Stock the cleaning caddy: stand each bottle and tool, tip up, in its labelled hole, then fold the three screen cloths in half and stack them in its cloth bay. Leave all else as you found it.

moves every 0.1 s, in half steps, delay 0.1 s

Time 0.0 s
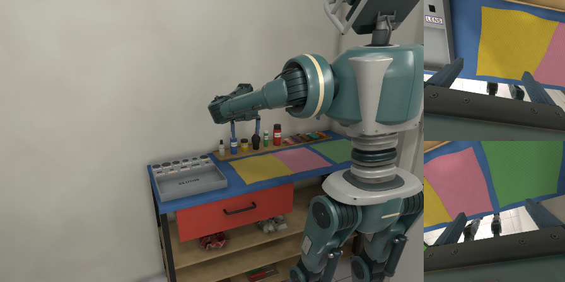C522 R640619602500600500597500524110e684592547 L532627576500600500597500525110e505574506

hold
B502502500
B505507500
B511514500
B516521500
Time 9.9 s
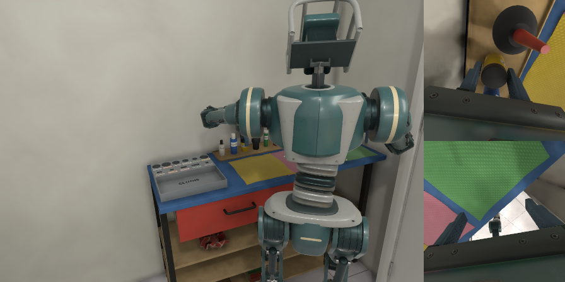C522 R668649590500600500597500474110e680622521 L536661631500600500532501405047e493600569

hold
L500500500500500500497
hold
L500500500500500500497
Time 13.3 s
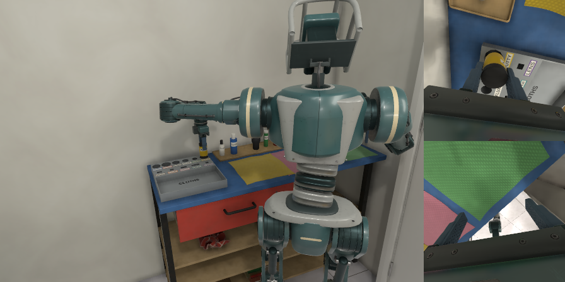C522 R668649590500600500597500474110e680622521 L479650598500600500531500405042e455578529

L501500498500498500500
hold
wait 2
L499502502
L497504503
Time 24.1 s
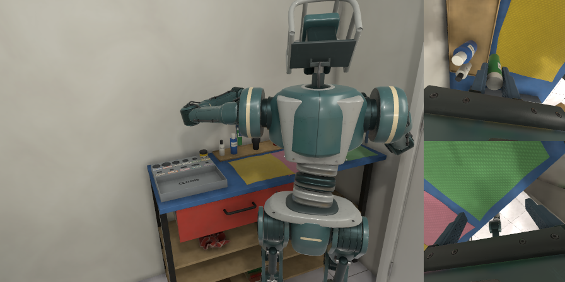C522 R668649590500600500597500474110e680622521 L525637606501600500532500405025e471591555

L410494471
L409494472
L408496474
L407498478
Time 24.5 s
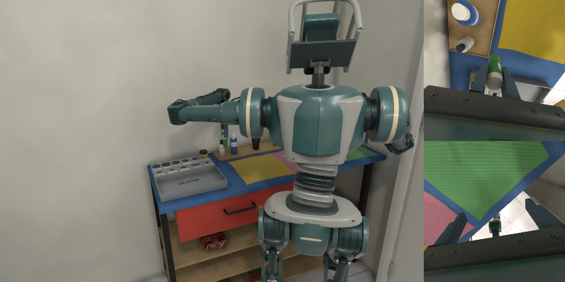C522 R668649590500600500597500474110e680622521 L506636600501600500532500405025e460584540

L406498483
L405498487
L405500493
L406506495
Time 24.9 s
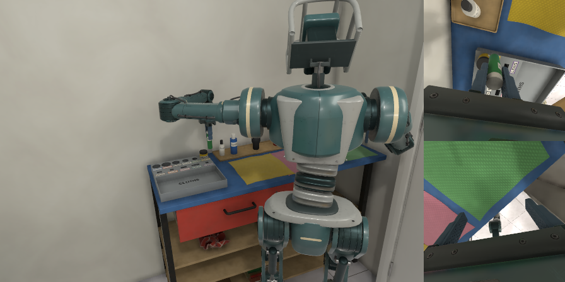C522 R668649590500600500597500474110e680622521 L486635596501600500532500405025e454576528

L411514495
L439532496
L470548499
L492544501
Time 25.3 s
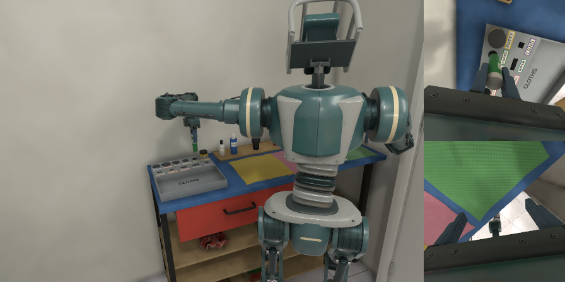C522 R668649590500600501597500474110e680622521 L468639594501600500532500405025e453572522

L498532499
L500516500
hold
L500500500
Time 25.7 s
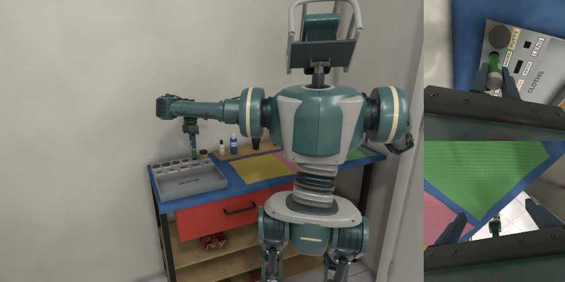C522 R668649590500600500597500474110e680622521 L467646594500600500532500405025e453573523

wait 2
L500502500
L502504501
L502508501
L500512500
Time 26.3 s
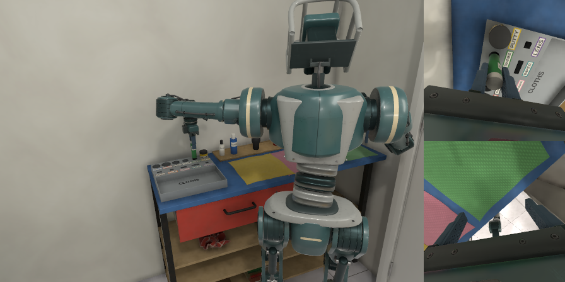C522 R668649590500600500597500474110e680622521 L467646594500600500532500405025e453573523

L500512500
L500512500
L500510500
L500510500
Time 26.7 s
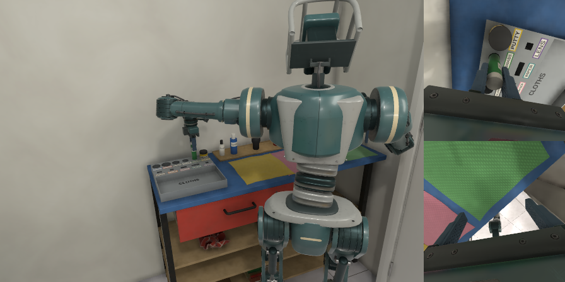C522 R668649590500600500597500474110e680622521 L467649594500600500532500405025e453573524

L500512500
L500512500
L500512500
L501512498
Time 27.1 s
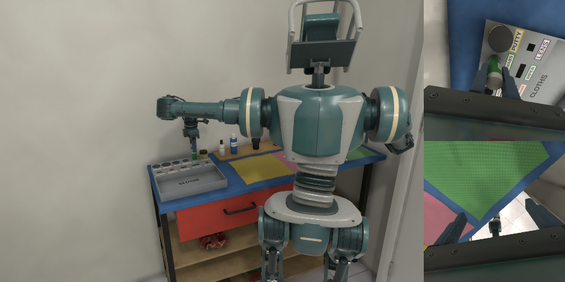C522 R668649590500600500597500474110e680622521 L467651594500600500532500405025e453574524

L501512498
L500510500
L499510502
L500512500
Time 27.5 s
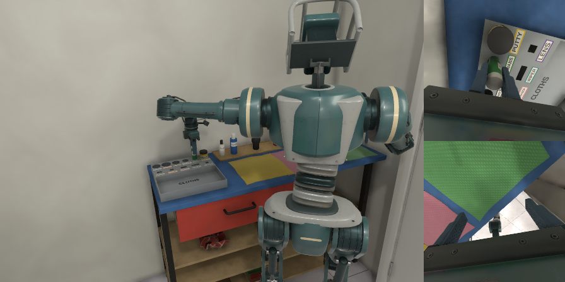C522 R668649590500600500597500474110e680622521 L467654594500600500532500405025e453574525

L500510500
L500506500
L500504500
hold
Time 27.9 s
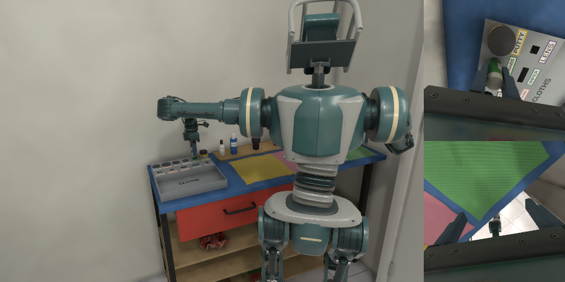C522 R668649590500600500597500474110e680622521 L467656594500600500532500405025e454575525

hold
L500500500500500500518
hold
hold
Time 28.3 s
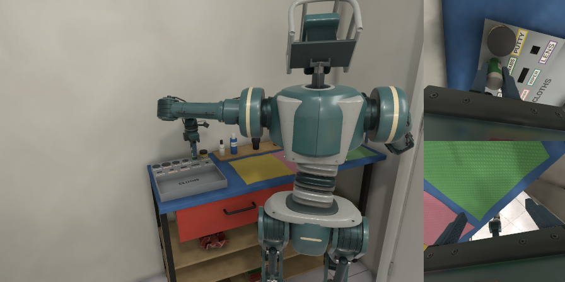C522 R668649590500600500597500474110e680622521 L467656594500600500532500405025e454575525

hold
hold
hold
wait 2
L500488500
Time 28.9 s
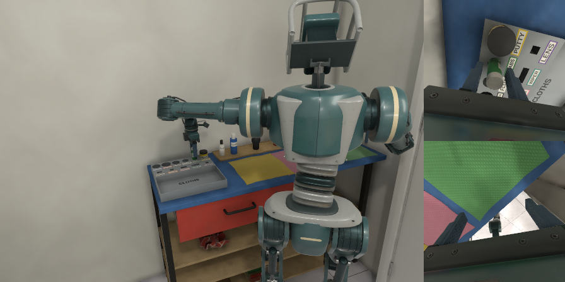C522 R668649590500600500597500474110e680622521 L467656594500600500532500405043e454575525

L500472500
L500450500
L503438503
L518434512
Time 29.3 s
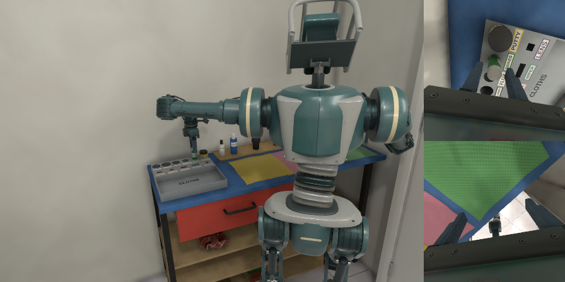C522 R668649590500600500597500474110e680622521 L467648594500600500532500405043e453574524

L538442526499500502503
L557464541
L569488548500500500504
L575500551
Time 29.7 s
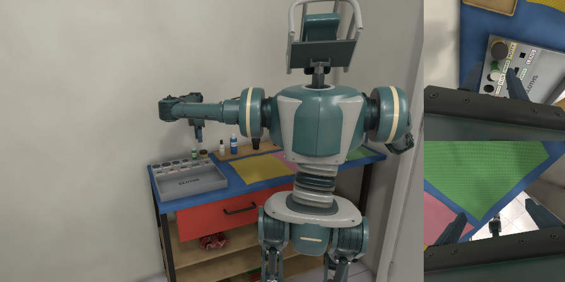C522 R668649590500600500597500474110e680622521 L476638601500600500532500405048e454576528

L575500551e531538567
L574500552e535530565
L574502552500500500504
L572514548
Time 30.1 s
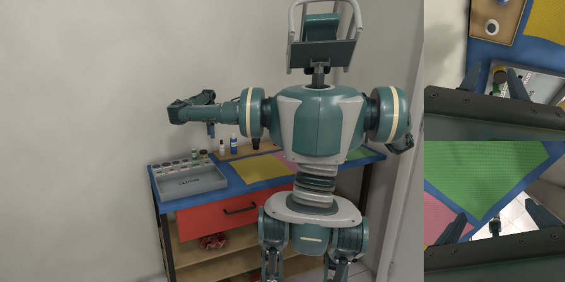C522 R668649590500600500597500474110e680622521 L492638612500600500532500405052e461584542

L565528543
L544554528
L521576515
L506578505
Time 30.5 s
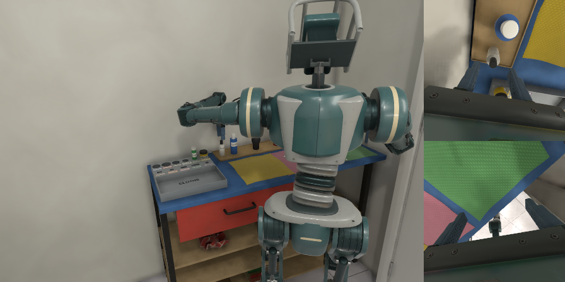C522 R668649590500600500597500474110e680622521 L504647620500600499532499405052e469591553

L502566501
L498546499
L498530499
L500514500
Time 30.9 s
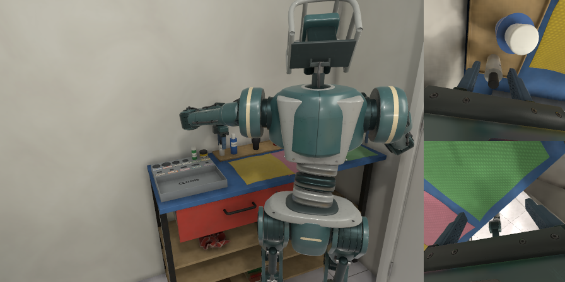C522 R668649590500600500597500474110e680622521 L504659620500600499532499405052e471595553

hold
L500500500
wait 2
L499500502
L499500502500500500497
hold
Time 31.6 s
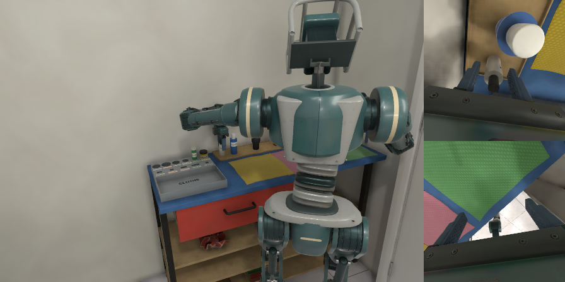C522 R668649590500600500597500474110e680622521 L504661620500600500532500405052e471596553

L502500501500500500497
hold
L500500500500500500497
hold
